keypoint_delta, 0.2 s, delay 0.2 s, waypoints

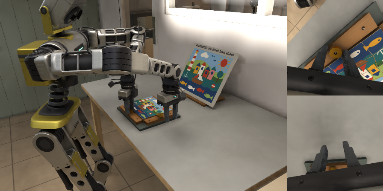R 93 514 874, 0 100 -1, -80 0 -60, 35. L -96 553 1036, 0 100 0, 44 0 90, 35. Base. Camera 601, -2 42 91, 100 5 0

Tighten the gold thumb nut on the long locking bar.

R499500499501499502501500502 L507467528499500500500500499 B500500500
